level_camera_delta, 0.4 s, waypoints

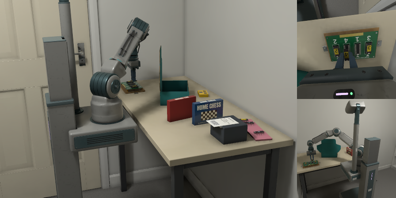R -109 569 2199, 1 100 0, -28 0 96, 15. Base. Camera 635, -1 30 95, 100 3 0

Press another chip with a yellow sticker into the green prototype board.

R498514504500499500485 B500500500
